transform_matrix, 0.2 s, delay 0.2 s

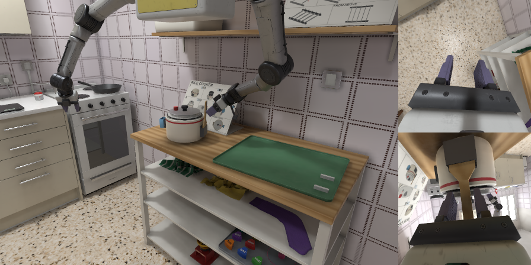R 340 127 1017, -27 71 -64, -93 -36 -1, 37. L -114 713 1034, 31 38 -87, 77 -64 0, 45. Base. Camera -689 -615 1372, 73 58 -35, 62 -78 0
right matrix: 0.237 -0.932 -0.274 0.340 -0.598 -0.363 0.715 0.127 -0.765 -0.006 -0.644 1.017; gripper: 0.037
left matrix: 0.554 0.772 0.313 -0.114 0.671 -0.636 0.381 0.713 0.493 -0.001 -0.870 1.034; gripper: 0.045
base: 0.000 0.000 0.000

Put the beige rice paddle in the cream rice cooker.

right matrix: 0.233 -0.932 -0.277 0.354 -0.594 -0.362 0.718 0.090 -0.770 -0.003 -0.638 1.083; gripper: 0.065
left matrix: 0.553 0.771 0.314 -0.114 0.671 -0.636 0.380 0.713 0.493 0.001 -0.870 1.033
